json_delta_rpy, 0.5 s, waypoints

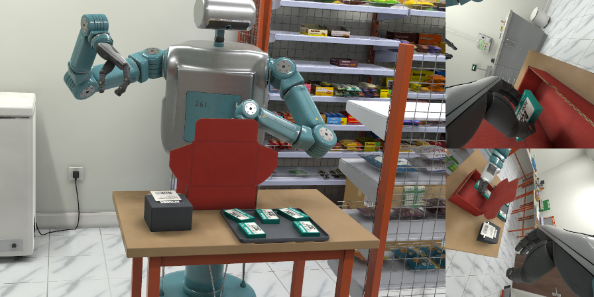R 551 -272 1166, 46 -12 -88, 25 97 0, 40, tips 15 20 124, 21 74 126, 4 75 125. L 410 48 915, 43 11 -90, -32 95 -4, 49, tips 15 -13 124, 21 -76 126, 4 -77 125. Base. Camera 2338 185 1462, -97 -6 -24, -8 99 7

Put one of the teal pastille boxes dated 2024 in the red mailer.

{"right": {"position": {"x": 0.3, "y": -0.3, "z": -0.1}, "thumb": {"thumb_x": 0.0, "thumb_y": -0.2, "thumb_z": 0.0}, "index": {"index_x": -0.1, "index_y": 0.0, "index_z": 0.2}}, "left": {"position": {"x": 0.3, "y": 0.4, "z": -69.8}, "rotation": {"roll": 0.1, "pitch": 0.0, "yaw": 0.0}, "grip": 0.36, "thumb": {"thumb_x": 0.8, "thumb_y": -13.0, "thumb_z": -1.2}, "index": {"index_x": -0.2, "index_y": 8.4, "index_z": -1.1}, "middle": {"middle_x": 0.0, "middle_y": 3.7, "middle_z": -0.9}}, "base": {"forward": 0.0, "left": -0.2, "turn_left": 0.0}}
